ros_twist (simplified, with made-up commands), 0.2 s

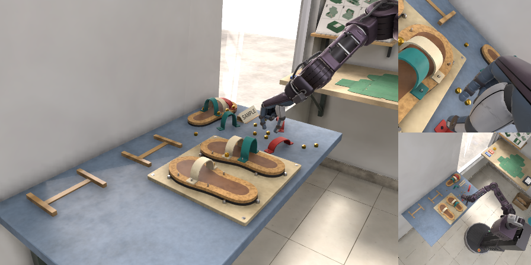R 564 -110 95, 2 0 -100, 99 -15 2, 13, tips 13 21 105, 12 57 106, 6 37 62, -8 34 55, -19 33 49. Base. Camera 339 784 513, 41 -80 -44, -89 -46 2

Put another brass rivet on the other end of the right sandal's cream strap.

twist: {linear: {x: -0.157, y: -0.196, z: -0.088}, angular: {x: -0.03, y: 0.00, z: -0.06}}
gripper: {position: 0.013}
thumb: {thumb_x: 0.000, thumb_y: 0.000, thumb_z: 0.000}
index: {index_x: 0.000, index_y: 0.000, index_z: 0.000}
middle: {middle_x: 0.000, middle_y: 0.000, middle_z: 0.000}
ring: {ring_x: 0.000, ring_y: 0.000, ring_z: 0.000}
little: {little_x: 0.000, little_y: 0.000, little_z: 0.000}
cmd_vel: {linear: {x: 0.000, y: 0.000}, angular: {z: 0.00}}
